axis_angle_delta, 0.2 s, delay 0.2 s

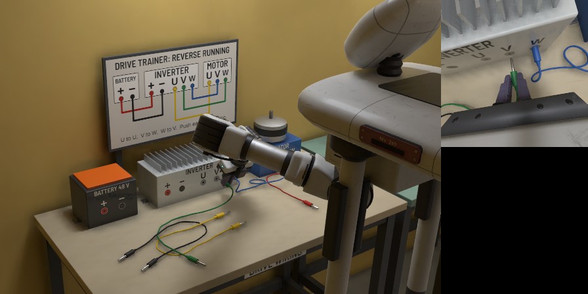R 826 -58 64, 50 -1 -87, -1 -100 0, 12. Base. Camera -596 982 942, 75 -53 -39, -58 -82 1

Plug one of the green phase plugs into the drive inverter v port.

position: 0.1 0.0 -0.4; rotation: -0.11 0.23 -0.97 0.3; gripper: 0.0
